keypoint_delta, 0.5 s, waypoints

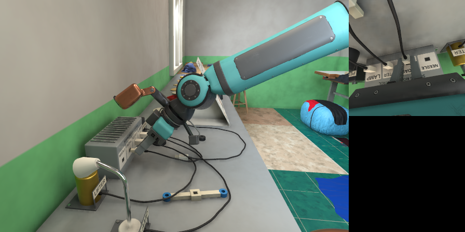R -94 273 519, -67 74 9, -13 0 -99, 17. Camera 325, 0 32 95, 100 0 0

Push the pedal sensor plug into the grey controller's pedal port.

R481500503497499483501499516
